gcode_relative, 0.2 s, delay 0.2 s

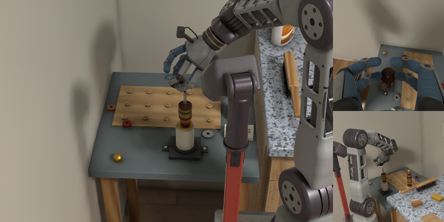R 617 351 246, -12 69 -71, 98 18 1, 16, tips 19 -21 129, 18 11 128, -18 21 130, -18 -23 131. Camera -563 249 1118, 77 7 -64, 8 -100 -2

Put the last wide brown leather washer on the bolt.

G91 G1 X-0.6 Y0.0 Z0.1 A0.0 B0.0 C0.0 S15.7
